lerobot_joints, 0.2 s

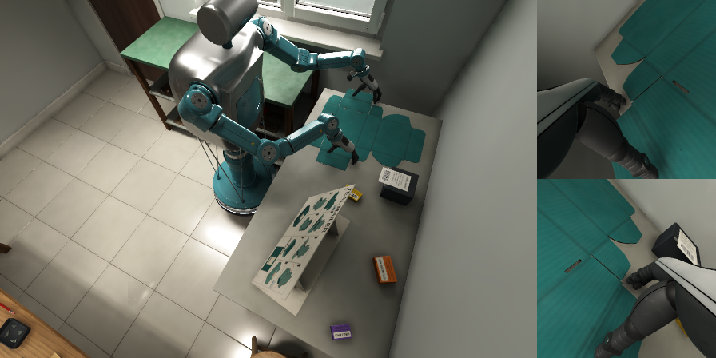R joints 59 -3 -61 67 15 -78 57, 574 39 799, -8 0 -100, 100 1 -8, 96, tips 15 -12 123, 21 106 124, 4 107 125. L joints 34 33 1 76 34 -72 -8, 570 448 799, -8 0 -100, -100 -2 8, 96, tips 15 12 123, 21 -106 124, 4 -107 125. Torso joints 272. Base. Camera 633 -723 1805, -27 44 -86, 90 44 -6
{"right_j1.pos": 59.4, "right_j2.pos": -2.9, "right_j3.pos": -61.5, "right_j4.pos": 67.0, "right_j5.pos": 15.0, "right_j6.pos": -78.2, "right_j7.pos": 56.9, "right_grip.pos": 100, "right_thumb_x.pos": 15.1, "right_thumb_y.pos": -12.0, "right_thumb_z.pos": 123.1, "right_index_x.pos": 21.2, "right_index_y.pos": 105.6, "right_index_z.pos": 124.2, "right_middle_x.pos": 3.8, "right_middle_y.pos": 106.7, "right_middle_z.pos": 124.9, "left_j1.pos": 34.5, "left_j2.pos": 33.2, "left_j3.pos": 1.1, "left_j4.pos": 76.4, "left_j5.pos": 34.3, "left_j6.pos": -72.3, "left_j7.pos": -7.8, "left_grip.pos": 100, "left_thumb_x.pos": 15.2, "left_thumb_y.pos": 12.0, "left_thumb_z.pos": 123.1, "left_index_x.pos": 21.2, "left_index_y.pos": -105.7, "left_index_z.pos": 124.2, "left_middle_x.pos": 4.2, "left_middle_y.pos": -106.7, "left_middle_z.pos": 125.0, "t1.pos": 271.6, "forward.pos": 0.0, "left.pos": 0.0, "turn_left.pos": 0.0}

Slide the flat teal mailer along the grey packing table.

{"right_j1.pos": 59.1, "right_j2.pos": -0.7, "right_j3.pos": -63.8, "right_j4.pos": 71.3, "right_j5.pos": 16.6, "right_j6.pos": -80.1, "right_j7.pos": 59.3, "right_grip.pos": 100, "right_thumb_x.pos": 15.0, "right_thumb_y.pos": -12.0, "right_thumb_z.pos": 123.1, "right_index_x.pos": 21.2, "right_index_y.pos": 105.6, "right_index_z.pos": 124.3, "right_middle_x.pos": 4.0, "right_middle_y.pos": 106.3, "right_middle_z.pos": 125.3, "left_j1.pos": 31.7, "left_j2.pos": 33.7, "left_j3.pos": 2.0, "left_j4.pos": 80.1, "left_j5.pos": 34.7, "left_j6.pos": -73.5, "left_j7.pos": -6.6, "left_grip.pos": 100, "left_thumb_x.pos": 15.1, "left_thumb_y.pos": 12.0, "left_thumb_z.pos": 123.1, "left_index_x.pos": 21.2, "left_index_y.pos": -105.6, "left_index_z.pos": 124.2, "left_middle_x.pos": 4.1, "left_middle_y.pos": -106.2, "left_middle_z.pos": 125.3, "t1.pos": 271.9, "forward.pos": 0.0, "left.pos": 0.0, "turn_left.pos": 0.0}
